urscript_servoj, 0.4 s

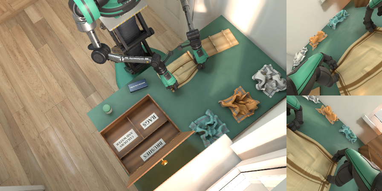R joints 24 12 -44 90 2 -69 39, 491 -21 821, -3 0 -100, 99 12 -3, 51, tips 15 14 124, 24 80 125, 6 80 125, -10 40 66, -21 39 60. L joints 14 31 -28 98 19 -61 25, 492 192 815, -4 1 -100, -99 12 4, 19, tips 16 -32 123, 24 -66 124, 6 -66 124, -10 -42 59, -22 -41 53. Torso joints 345. Base. Camera 946 -360 2203, -34 11 -93, 59 80 -12
servoj([0.4108, 0.2176, -0.7681, 1.5702, 0.0368, -1.1971, 0.6874]) # right
rq_move(119) # right
set_thumb([0.015, 0.014, 0.124]) # right
set_index([0.024, 0.080, 0.125]) # right
set_middle([0.006, 0.080, 0.125]) # right
set_ring([-0.010, 0.040, 0.066]) # right
set_little([-0.021, 0.039, 0.060]) # right
servoj([0.2456, 0.5376, -0.4950, 1.7043, 0.3243, -1.0670, 0.4322]) # left
rq_move(205) # left
set_thumb([0.016, -0.032, 0.123]) # left
set_index([0.024, -0.066, 0.124]) # left
set_middle([0.006, -0.066, 0.124]) # left
set_ring([-0.010, -0.042, 0.059]) # left
set_little([-0.022, -0.041, 0.053]) # left
set_torso([0.345])
set_base([0.000, 0.000, 0.0000])

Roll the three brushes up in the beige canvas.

servoj([0.4266, 0.2065, -0.7650, 1.5417, 0.0426, -1.1874, 0.6802]) # right
rq_move(107) # right
set_thumb([0.015, 0.011, 0.124]) # right
set_index([0.024, 0.081, 0.125]) # right
set_middle([0.006, 0.081, 0.125]) # right
set_little([-0.021, 0.039, 0.059]) # right
servoj([0.2605, 0.5291, -0.4986, 1.6846, 0.3262, -1.0640, 0.4257]) # left
rq_move(215) # left
set_thumb([0.016, -0.035, 0.123]) # left
set_index([0.024, -0.065, 0.124]) # left
set_middle([0.006, -0.065, 0.124]) # left
set_ring([-0.010, -0.043, 0.058]) # left
set_base([0.000, 0.000, 0.0002])
